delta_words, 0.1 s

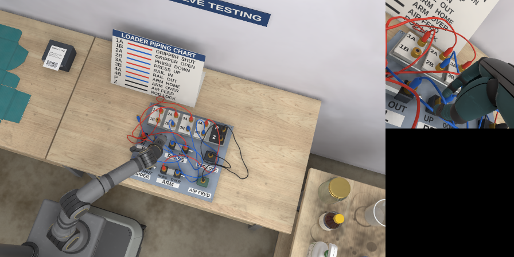R -113 1832 480, -6 100 4, 54 0 84, 7, tips 13 26 105, 13 53 106, 5 37 62. Base. Camera 1957, 2 96 29, 100 -2 0

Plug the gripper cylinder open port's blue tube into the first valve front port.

R down 9 away 1 close 1t500501500i500500500m500500500 B500500500
